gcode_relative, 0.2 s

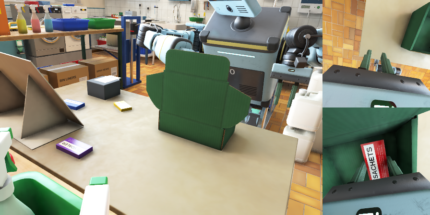R 563 -43 40, 20 1 -98, 4 -100 0, 58. L 455 248 145, 17 0 -98, -1 -100 0, 28. Base. Camera 1285 276 415, -79 -47 -39, -53 85 5

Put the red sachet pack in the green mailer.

T1 G91 G1 X-0.5 Y-0.3 Z-16.6 A0.0 B0.0 C0.0 S55.7
